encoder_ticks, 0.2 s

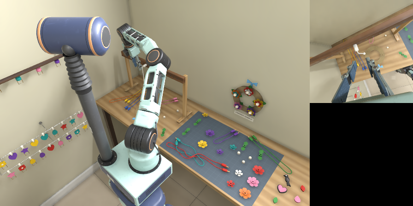R joints -23 58 73 63 -69 83 89, 462 520 369, 28 10 -95, -11 -98 -14, 36. Torso joints 407. Base. Camera -325 -507 1123, 51 57 -65, 71 -70 -7
1788,2704,2878,2760,1261,2994,3064,36,407,0,0,2048

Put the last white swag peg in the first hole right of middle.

1922,2724,2938,2878,1324,2875,3222,36,407,0,0,2048
